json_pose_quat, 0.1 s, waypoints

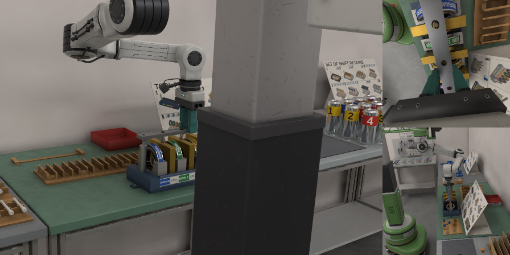R 561 -322 163, 0 -1 -100, 100 0 0, 32. Base. Camera -713 606 584, 78 -57 -26, -58 -81 5
{"arm": {"position": [0.561, -0.322, 0.163], "rotation": [0.002, 0.707, 0.707, -0.004], "gripper": 0.032}, "base": [0.000, 0.000, 0.000]}

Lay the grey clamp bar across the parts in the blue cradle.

{"arm": {"position": [0.560, -0.321, 0.161], "rotation": [0.001, 0.707, 0.707, 0.002], "gripper": 0.000}}
